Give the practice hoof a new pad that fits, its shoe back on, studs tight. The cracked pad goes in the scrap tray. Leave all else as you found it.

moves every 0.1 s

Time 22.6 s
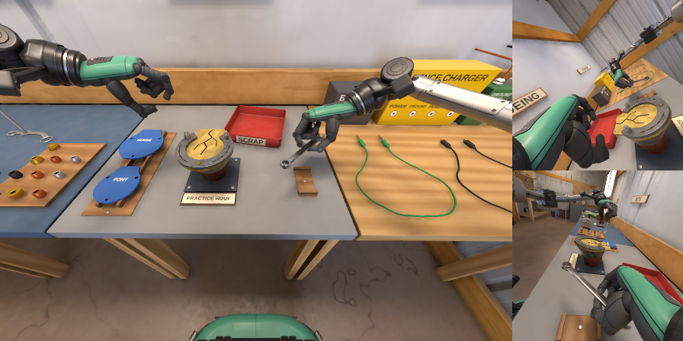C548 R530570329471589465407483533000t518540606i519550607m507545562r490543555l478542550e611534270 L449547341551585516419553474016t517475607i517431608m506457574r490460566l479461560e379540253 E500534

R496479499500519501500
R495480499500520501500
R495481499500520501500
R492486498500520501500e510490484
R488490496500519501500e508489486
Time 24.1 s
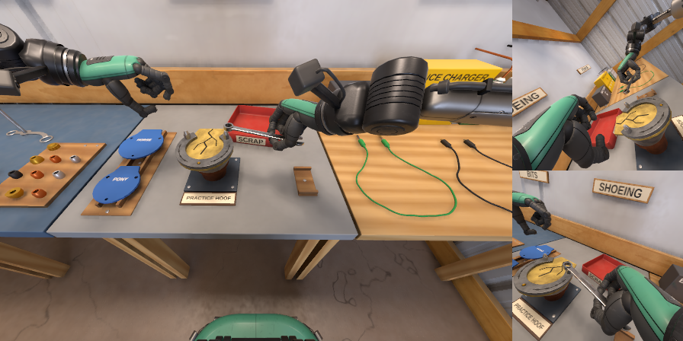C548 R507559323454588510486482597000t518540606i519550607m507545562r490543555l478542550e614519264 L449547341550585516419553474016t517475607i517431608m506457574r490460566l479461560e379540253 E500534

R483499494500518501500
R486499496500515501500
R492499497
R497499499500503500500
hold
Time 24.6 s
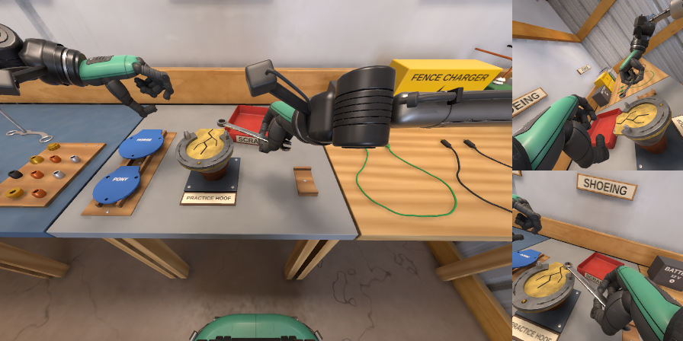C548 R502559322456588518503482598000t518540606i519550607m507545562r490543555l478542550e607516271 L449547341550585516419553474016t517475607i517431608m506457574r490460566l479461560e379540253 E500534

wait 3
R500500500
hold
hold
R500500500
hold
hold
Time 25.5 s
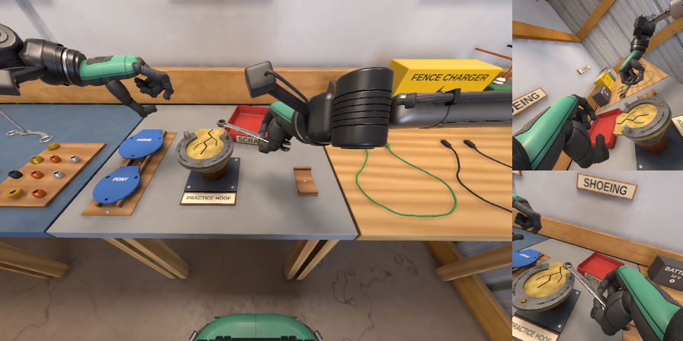C548 R502559322456588518503482598000t518540606i519550607m507545562r490543555l478542550e606516271 L449547341551585516419553474016t517475607i517431608m506457574r490460566l479461560e379540253 E500534

R501504504502498497500
R502509508503496494500
R502512509502496493500
R501512506500498494500e494498505
R501511503498499495500e494495504
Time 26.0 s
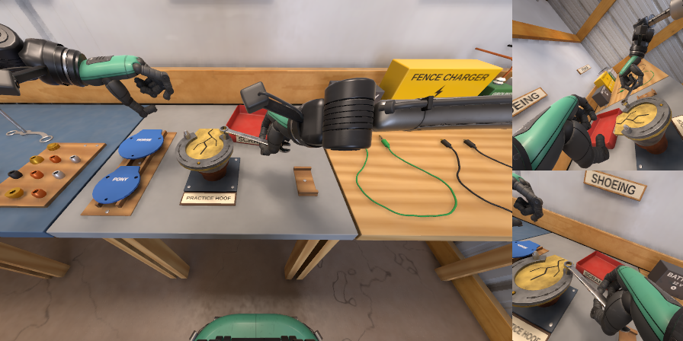C548 R503564326464592517497480598000t518540606i519550607m507545562r490544555l478542550e605516273 L449547341550585516419553474016t517475607i517431608m506457574r490460566l479461560e379540253 E500534

R500510500498500495500e494498505
R501505498502501494500e494498505
R500502497505503494500e493498506
R498500497501504498500
R495500498495504503500
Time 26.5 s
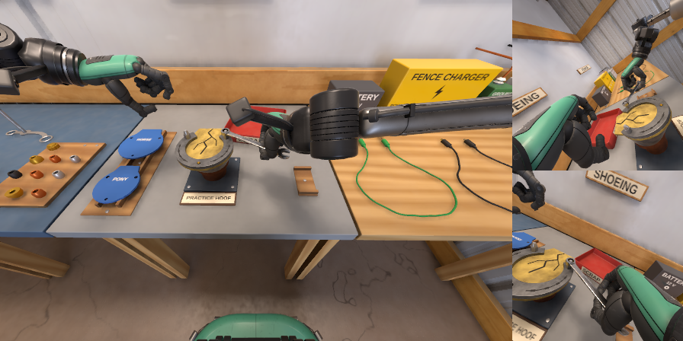C548 R503566325470593519499480598000t518540606i519550607m507545562r490544555l478542550e602515275 L449547341551585516419553474016t517475607i517431608m506457574r490460566l479461560e379540253 E500534

R498500497490504505500
R501500496490504505500
R500499497498504501500
R496500498506503497500e490493506
R497500497510503494500
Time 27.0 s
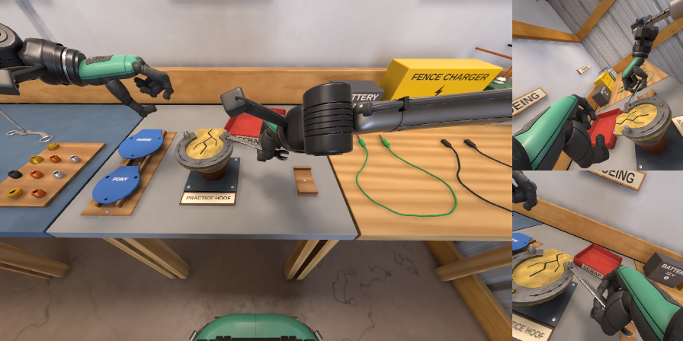C548 R501566324469594518506483598000t518540606i519550607m507545562r490544555l478542550e600515277 L449547341550585516419553474016t517475607i517431608m506457574r490460566l479461560e379540253 E500534

R500500496509503494500
R499500496502504499500
R497500499495503503500
R500501502492499505500
R505501505494493504500
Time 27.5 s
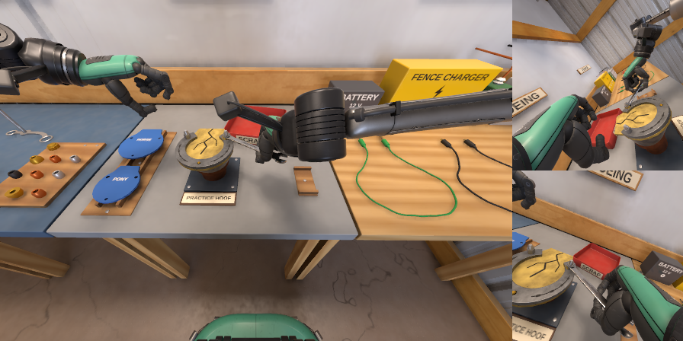C548 R501567323470594518509484598000t518540606i519550607m507545562r490544555l478542550e598514278 L449547341551585516419553474016t517475607i517431608m506457574r490460566l479461560e379540253 E500534

R505501505500492500500
R502501504505495497500
R499501500504500498500
R498501497500503500500
R499500496498503501500
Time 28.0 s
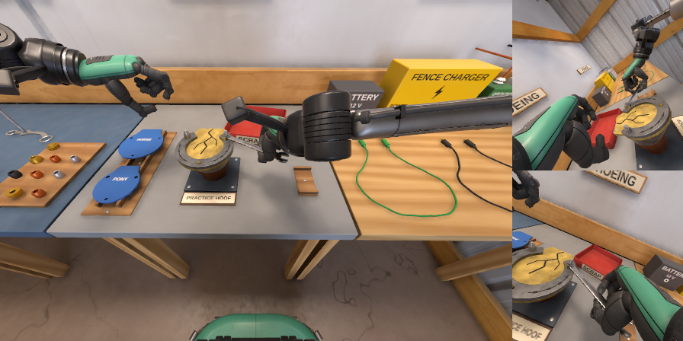C548 R502568324470594518504482598000t518540606i519550607m507545562r490544555l478542550e600515277 L449547341551585516419553474016t517475607i517431608m506457574r490460566l479461560e379540253 E500534

hold
hold
hold
R502500503501494502500
R505501505503487503500e518507486
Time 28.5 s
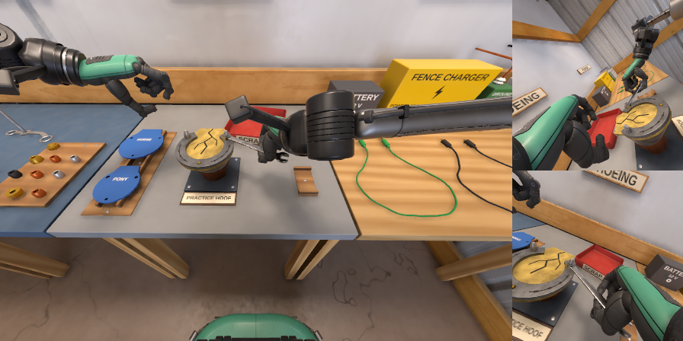C548 R502568324467593516500483598000t518540606i519550607m507545562r490544555l478542550e601516276 L449547341551585516419553474016t517475607i517431608m506457574r490460566l479461560e380540253 E500534

R508502507503484504500e522509482
R508502507502484504500e522509482
R507502510501483503500e515508486
R505501514501481501500e510503490
R504499517501480501500i504483487e505499494
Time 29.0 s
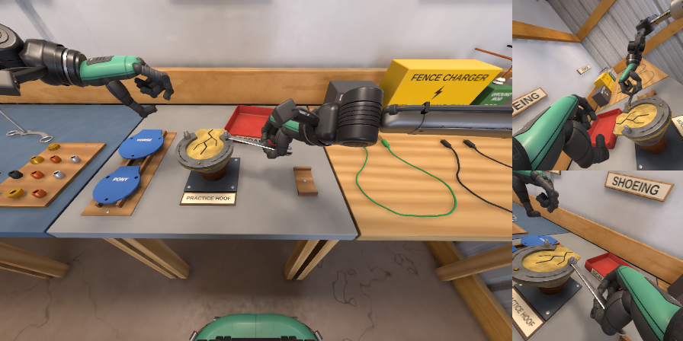C548 R505569329460591507470480593000t518540606i519550607m507545562r490544555l478542550e610520269 L449547341551585516419553474016t517475607i517431608m506457574r490460566l479461560e379540253 E500534

R504499517500481501500i504485488e501496498
R503499517500481500500
R501498518501481500500
R500499518501481500500t502516490i503486490
R498500517501481500500t502514491i503488491
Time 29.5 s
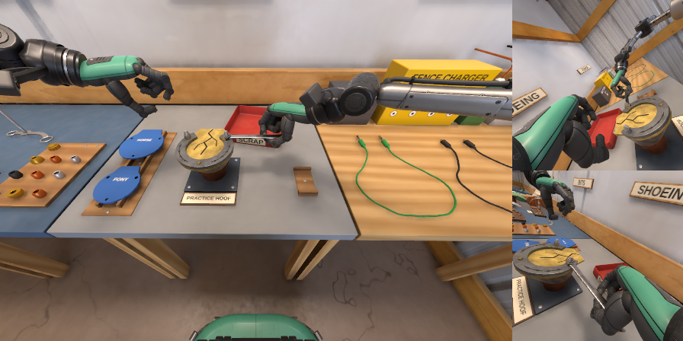C548 R506569338460591493441480578000t518540606i520550607m507545562r490544555l478542550e608520271 L449547341550585516419553474016t517475607i517431608m506457574r490460566l479461560e379540253 E500534

R497499517500480500500t501510494i502492494m500500499
R496499516500480500500t501508495i501493495
R495499516501480500500t501509495
R494500515501481500500t502511494i502491494m500500501e476514520
R493500515501481500500t502512493i501488492e472510521
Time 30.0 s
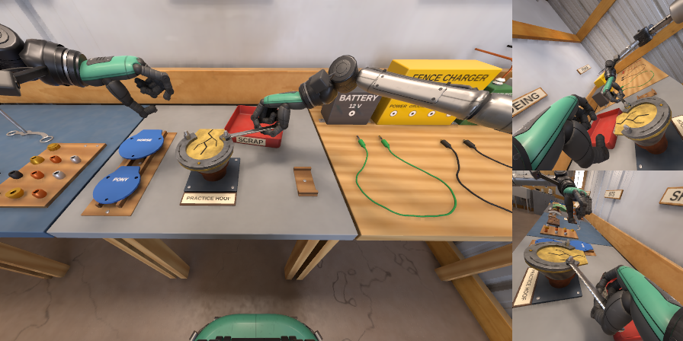C548 R503569346464591480418480554000t517540606i520550607m507545562r490544555l478542550e599530281 L449547341550585516419553474016t517475607i517431608m506457574r490460566l479461560e379540253 E500534

R492499514501481500500t501508495i500491494
R490499514500481500500t502510494
R489499514500481500500t502511493i502488492
R488500513501481500500t502513492i502487491
R489500511501482500500t503515490i503485489
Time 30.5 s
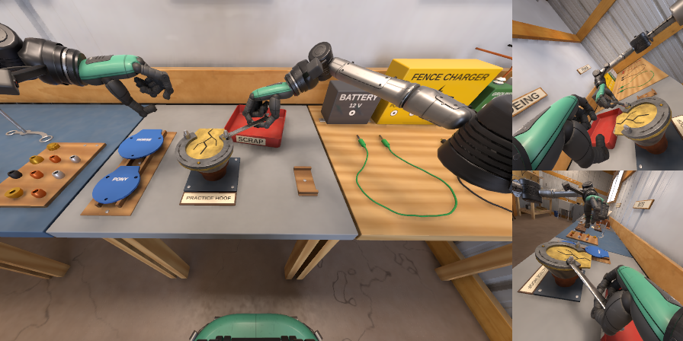C548 R498568352473591470405479523000t517540606i520549607m507545563r490544555l478542550e578534291 L449547341550585516419553474016t517475607i517431608m506457574r490460566l479461560e379540253 E500534

R493499507500488500500t503517489i503484488
Rt504517488i504483487
Rt502512493i502490493
Rt502508496i501494496
Rt502507496i501495496r500499501l501500501
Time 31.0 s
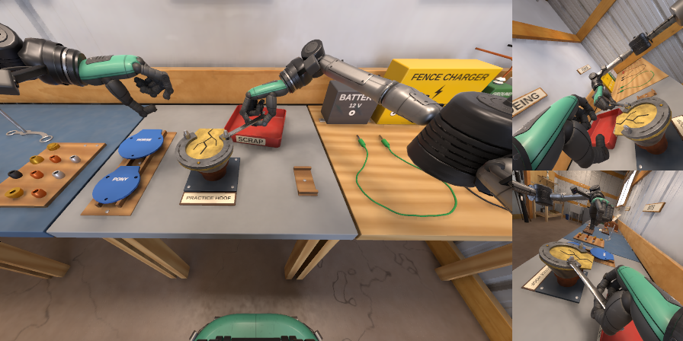C548 R497568354475591467404479516000t517540606i520549607m507545563r490544555l478542550e569534294 L449546341550585516419553474016t517475607i517431608m506457574r490460566l479461560e379540253 E500534

Rt501508495i501491494
R497499501500500502500
R491498502499501507500t502508495i501493495
R491498502497502510500r500501499
R497498499495504508500
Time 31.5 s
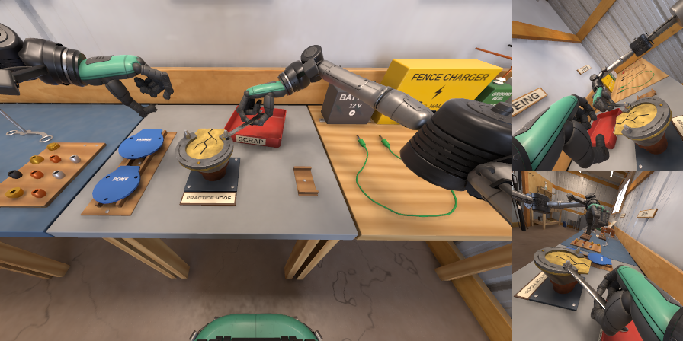C548 R494568354467588466406472518000t517540606i519550607m507545563r490543556l478542551e567536294 L449547341551585516419553474016t517475607i517431608m506457574r490460566l479461560e379540253 E500534

R502498498497505507500
R503497497500504509500t502510495i502492495
R502498499498501508500t502511494i502491494
R499498501493497503500t503513492i503489492
R496499502490495497500i503487491
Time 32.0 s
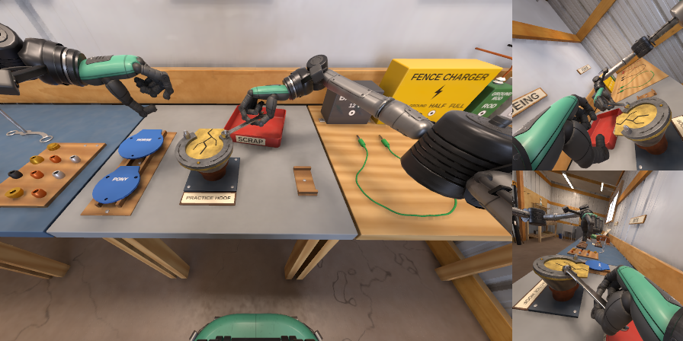C548 R494567354457581460410464523000t517540606i519550607m507545563r490544555l478542551e570540293 L449546341550585516419553474016t517475607i517431608m506457574r490460566l479461560e379540253 E500534

R495498502489495495500t503514491i503486490
R497498500490496496500
R501498498494499502500t503516490i503485489
R503497497498503508500t504518487i504483486
R504496497499503510500t504519487
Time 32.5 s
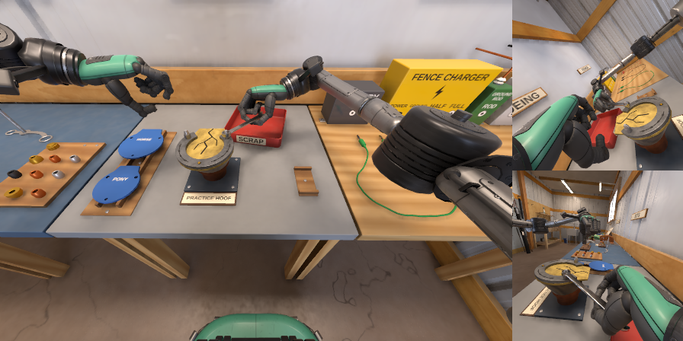C548 R494566353458576450409466524000t517540607i520549608m507545563r490544555l478542551e559539294 L449547341551585516419553474016t517475607i517431608m506457574r490460566l479461560e380540252 E500534

R502495498498500509500
R499496500498499506500i504483485
R499497500498499503500t504520486
hold
R501497498
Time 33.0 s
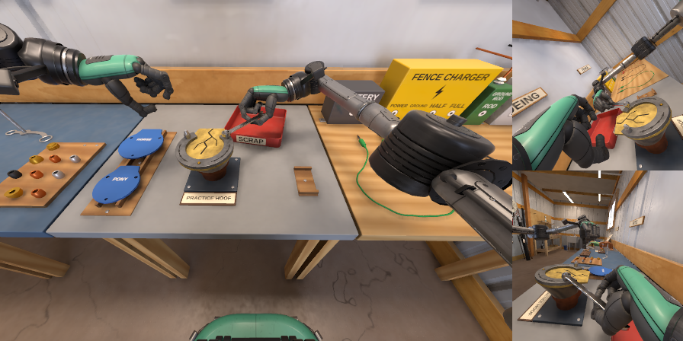C548 R493566353453572450412459524000t516539607i520548608m507545563r491544554l478542551e558541294 L449547341551585516419553474016t517475607i517431608m506457574r490460566l479461560e379540252 E500534

hold
hold
R502499498504499496500
R503500497510499490500
R504502497513499487500
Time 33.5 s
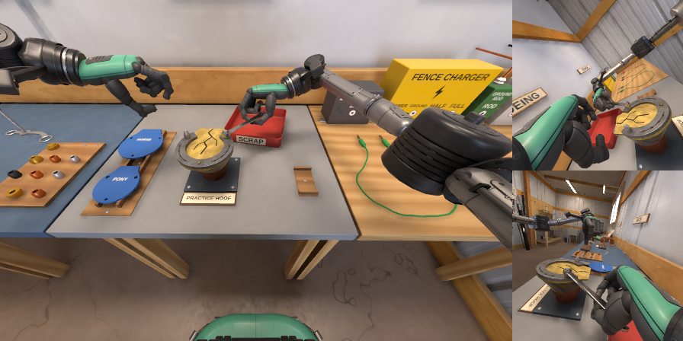C548 R494566353458579455409463520000t517539607i520549608m507545563r490544555l478542551e562540294 L449547341551585516419553474016t517475607i517431608m506457574r490460566l479461560e379540252 E500534

R504503498512500488500e520496497
R504502498506502494500
R504500497501504501500t503516490i503486489
R504499497500504508500t502512493i502490492m500500499l500500499
R503498498501503511500
